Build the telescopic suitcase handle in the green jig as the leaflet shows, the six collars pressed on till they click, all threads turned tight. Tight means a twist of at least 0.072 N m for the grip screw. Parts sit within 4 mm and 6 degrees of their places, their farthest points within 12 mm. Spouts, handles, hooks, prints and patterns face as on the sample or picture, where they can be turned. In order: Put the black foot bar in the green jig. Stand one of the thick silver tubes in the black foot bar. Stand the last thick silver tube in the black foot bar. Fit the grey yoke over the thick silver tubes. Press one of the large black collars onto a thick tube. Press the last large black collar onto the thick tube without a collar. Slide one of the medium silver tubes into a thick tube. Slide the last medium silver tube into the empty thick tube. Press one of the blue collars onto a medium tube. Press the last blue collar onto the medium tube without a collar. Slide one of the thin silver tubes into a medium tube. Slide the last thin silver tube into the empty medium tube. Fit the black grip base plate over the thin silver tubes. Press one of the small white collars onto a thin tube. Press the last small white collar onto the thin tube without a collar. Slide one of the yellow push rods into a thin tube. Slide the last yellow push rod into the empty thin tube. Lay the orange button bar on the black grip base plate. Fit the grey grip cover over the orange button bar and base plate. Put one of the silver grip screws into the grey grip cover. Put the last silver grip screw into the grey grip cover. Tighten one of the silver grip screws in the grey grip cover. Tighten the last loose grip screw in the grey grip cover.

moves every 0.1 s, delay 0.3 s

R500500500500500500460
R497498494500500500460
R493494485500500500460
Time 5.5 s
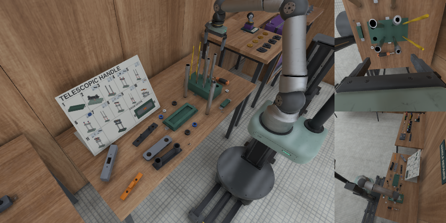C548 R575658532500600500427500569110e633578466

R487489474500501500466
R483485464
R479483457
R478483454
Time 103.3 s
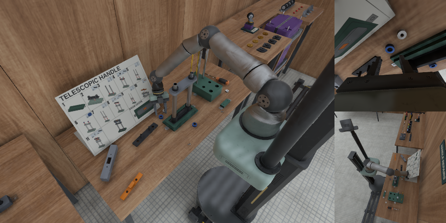C548 R495727453511593464596500528048e551609463

R500507500
hold
R500500500
hold
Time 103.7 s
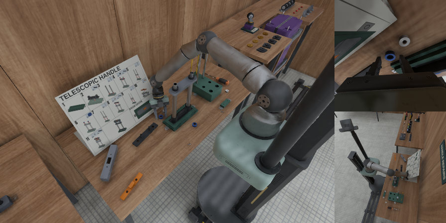C548 R495735453511593464596500528048e550615463

R500500500500500500460
R500500500500500500460
R500500500500500500463
hold
hold
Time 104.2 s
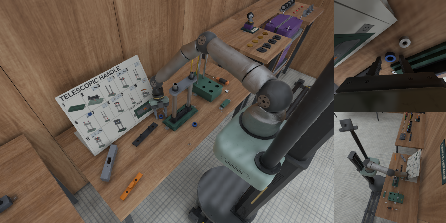C548 R495735453511593464596500528037e550615463

hold
R500489500e505492502
R500476500e507482502
R500462501e510471501
R500453500
R501447500
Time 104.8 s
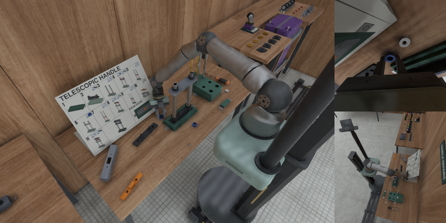C548 R495734452511593464596500528027e550614463

R500446499
R500447500
R500446500e514466493
R500446500e515468493
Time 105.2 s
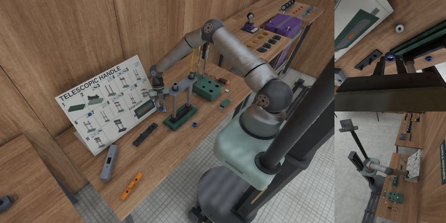C548 R495714453510593464596500528027e555599463

R501446500e514469491
R502447499e514469489
R505448499e516470488
R513450497e521468487
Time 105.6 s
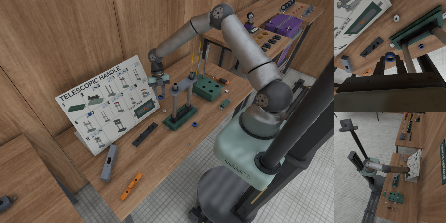C548 R495690453510593464596500528027e561583459

R522453496e527467486
R530458495e531467485
R532465494
R526479495
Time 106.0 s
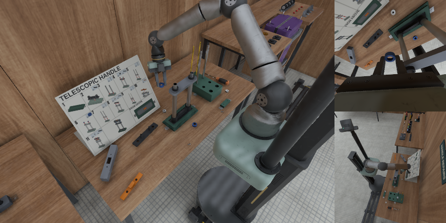C548 R498667452510593464596500528027e569568454

R517492497
R508499499
hold
R500500500
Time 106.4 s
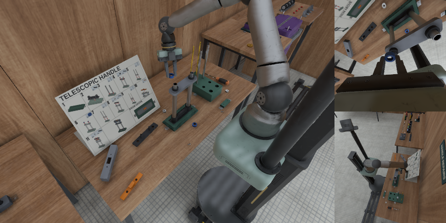C548 R510652450510593464596500528027e581556447

hold
hold
R502504494
R503507487
R504508484
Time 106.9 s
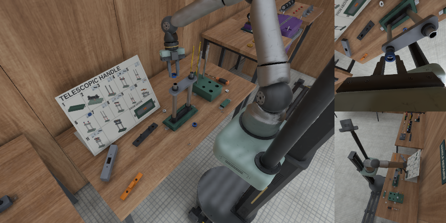C548 R513652449511593464596500528027e582555447

R504509485
R503509490
R501509496
R500509499
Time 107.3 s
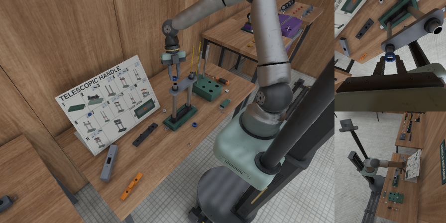C548 R514655445510593464596500528027e582553446

R500507500
hold
R500501500
hold
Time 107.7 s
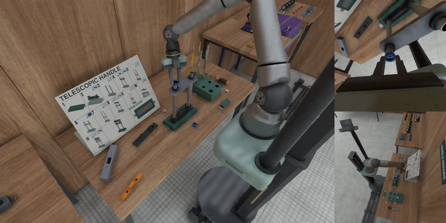C548 R514659442511593464596500528027e582554446

hold
R500503500
R500506500
R500507500
R501510500
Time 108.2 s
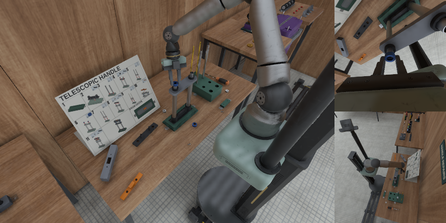C548 R514660442510593464596500528027e581554446

R501513500e500507507
R501514500
R501512500
R501510500
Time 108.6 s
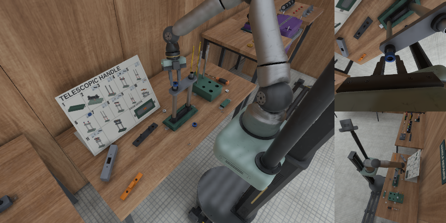C548 R514660442510593464596500528027e581555447

R501504500
R501499499
R501498499
hold
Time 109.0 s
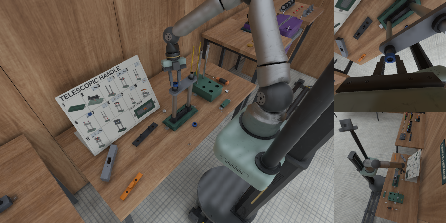C548 R514661443510593464596500528027e581556448

R500499500
hold
R500499500500500500510
R500500500500500500509
hold
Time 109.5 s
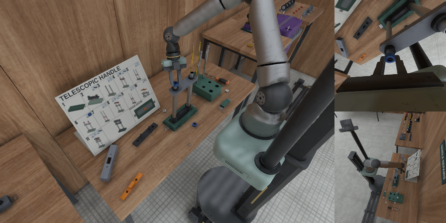C548 R515661442510593464596500528027e582555447

hold
hold
hold
R500490500500500500513
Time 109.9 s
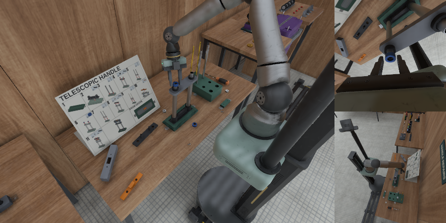C548 R515660442510593464596500528036e582555447

R502481497500501500500
R512485483499505500500
R521495469498509500500
R526501461498512500500e521480478
R528503459498513500500e521480477
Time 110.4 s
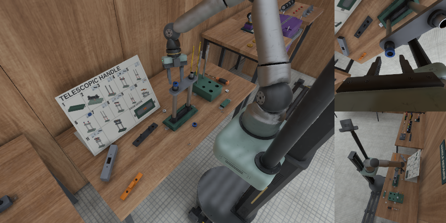C548 R516655441510593464596500526049e583553445

R529505459498513500500e519481474
R529507460498513500500e516483474
R528513465497515500500e514489482
R526521473496516500500e511497494
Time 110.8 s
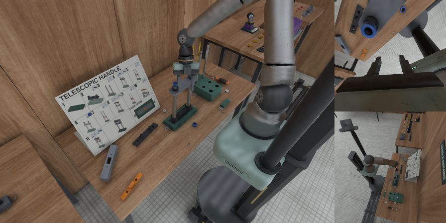C548 R527656424503592460600501508049e591544435

R521531487496517500500e507508513
R516538499497517500500e503518530
R510542511498515501500
R505543519498514501500
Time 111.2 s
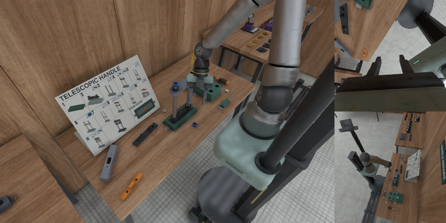C548 R539664410493590457599501485049e598539427

R502544524498513501500
R502544525498513501500
R502543525499513501500
R502543525499512501500
